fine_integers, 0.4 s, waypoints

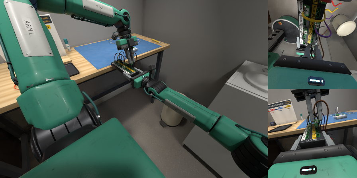R 440 498 865, -2 100 2, 100 2 0, 70. L 463 514 924, 1 -36 -93, 100 1 0, 14. Camera 108 68 1210, 48 57 -66, 77 -64 0
44005,49843,86491,-11881,-12008,-12026,6983,46258,51417,92353,20040,20309,-3747,1382

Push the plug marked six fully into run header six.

43992,49822,86555,-11841,-11980,-12048,5987,46807,51672,96405,20040,20308,-3740,0
